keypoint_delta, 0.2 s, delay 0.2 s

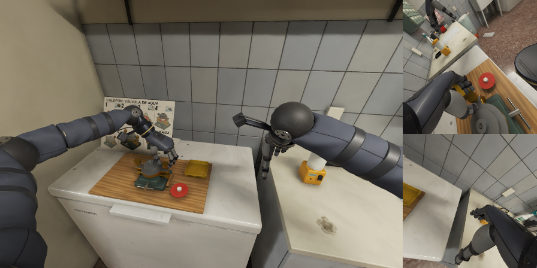R 202 332 379, 0 100 0, 40 0 91, 96, tips 15 -12 123, 21 106 124, 4 106 125, -13 107 122, -28 104 102. L -148 435 492, 0 100 0, -98 0 19, 29, tips 15 -25 124, 24 -69 125, 6 -68 125, -10 -40 66, -21 -39 59. Base. Camera 554, 0 52 86, 100 0 0

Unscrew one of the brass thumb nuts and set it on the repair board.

R501500500499500500499500500 L501500500522501525479500473t500500500m500500500r500500499l500500500 B500500500
